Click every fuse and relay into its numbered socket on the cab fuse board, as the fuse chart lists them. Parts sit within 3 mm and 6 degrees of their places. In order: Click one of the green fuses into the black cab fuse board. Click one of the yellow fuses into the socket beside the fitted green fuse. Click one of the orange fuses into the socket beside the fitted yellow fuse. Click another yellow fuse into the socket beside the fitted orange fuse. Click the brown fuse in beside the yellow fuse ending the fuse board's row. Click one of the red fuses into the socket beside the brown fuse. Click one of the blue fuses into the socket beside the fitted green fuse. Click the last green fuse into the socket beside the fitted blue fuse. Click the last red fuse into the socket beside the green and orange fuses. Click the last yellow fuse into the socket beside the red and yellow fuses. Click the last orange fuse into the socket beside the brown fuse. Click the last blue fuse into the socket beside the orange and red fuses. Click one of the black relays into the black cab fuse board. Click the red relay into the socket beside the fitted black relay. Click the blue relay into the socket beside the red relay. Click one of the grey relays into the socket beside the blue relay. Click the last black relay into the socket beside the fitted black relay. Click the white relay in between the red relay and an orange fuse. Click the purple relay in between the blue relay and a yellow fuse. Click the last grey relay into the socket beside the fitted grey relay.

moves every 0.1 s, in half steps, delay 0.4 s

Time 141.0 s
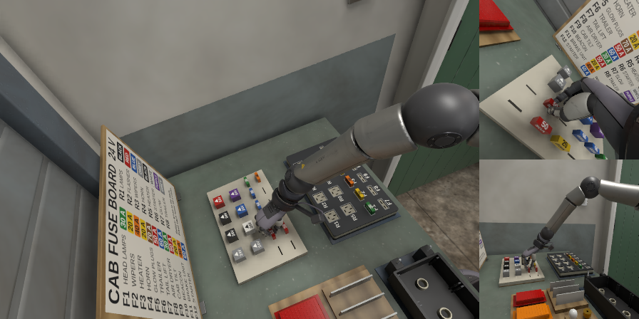C551 R488676327500600500407500464000t513530605i513548606m505537562r492534555e556577323

Rm500500497r500500498
hold
Rm500500497r500501498
hold
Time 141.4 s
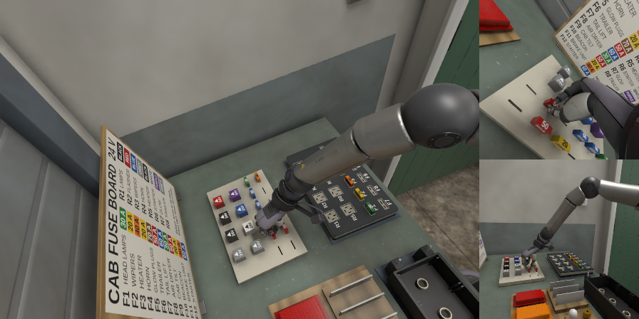C551 R488676327500600500407500464000t513530604i513548605m505537559r492534552e556577323

R501492498
R501484498
R503474499r500501499
R504466500
R508452506e512462504
R513440514e517450507
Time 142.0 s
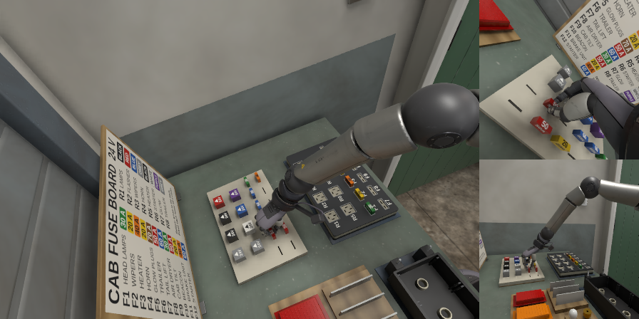C551 R488676327500600500407500464000t513531604i513548606m505537555r492535549e556577323

R526440532e521446520
R542448554500502500500e525446534
R558466578e530456554
R570480598
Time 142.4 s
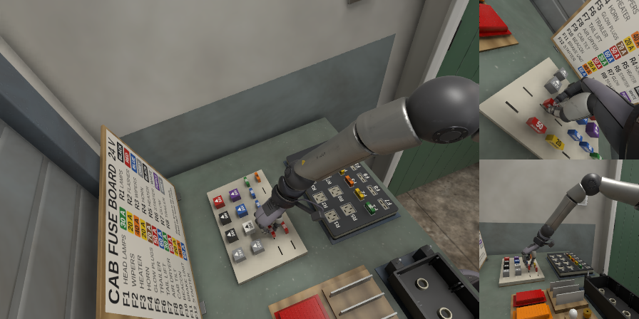C551 R488671328500600500407500464000t513531604i513548606m505537555r492536548e557574322

R580492609500502500500
R583496612
R585498613
R584500615501502498500
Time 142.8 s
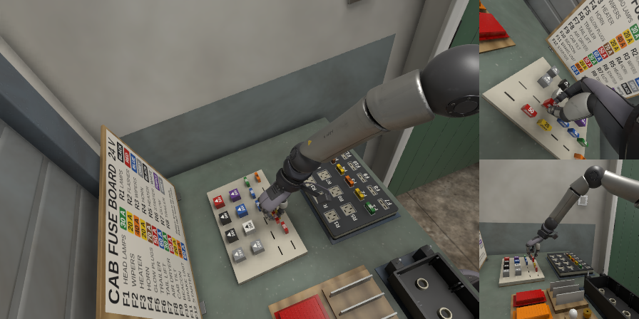C551 R493663335500600500406500465000t513531604i513548606m505537555r492536548e561565327

R586500616e536498564
R586500616501502498500
R586500616500502500500
R584500615500502500500
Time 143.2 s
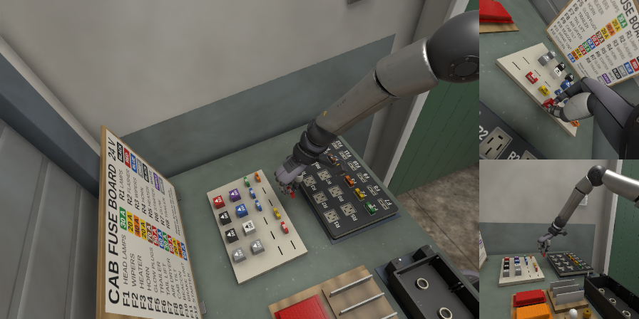C551 R505662353499600500406499466000t513531604i513548606m505537555r492536548e566561338

R581500611
R577502607500502500500
R567512592
R555520575e524534544
